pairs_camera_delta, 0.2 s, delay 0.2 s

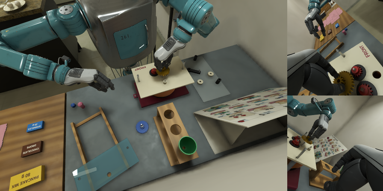R -137 -27 492, 56 47 68, 81 -16 -56, 15, tips 15 26 124, 15 68 125, 7 44 74. L 82 -118 547, 8 49 87, 85 -49 19, 6, tips 15 -31 124, 16 -59 125, 6 -45 62. Base. Camera 603, -8 -49 -87

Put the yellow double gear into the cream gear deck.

R: position x=+0 y=+0 z=+0 rotation rx=+0.0 ry=+0.2 rz=+0.1 thumb thumb_x=+0 thumb_y=+0 thumb_z=+0 index index_x=+0 index_y=+0 index_z=+0 middle middle_x=+0 middle_y=+0 middle_z=+0 | L: position x=+0 y=+3 z=+4 rotation rx=+0.0 ry=-0.4 rz=+0.3 grip=-6 thumb thumb_x=+1 thumb_y=-12 thumb_z=-3 index index_x=+2 index_y=+11 index_z=-4 middle middle_x=+0 middle_y=+0 middle_z=+0 | base forward=+0 left=+0 turn_left=+0.0
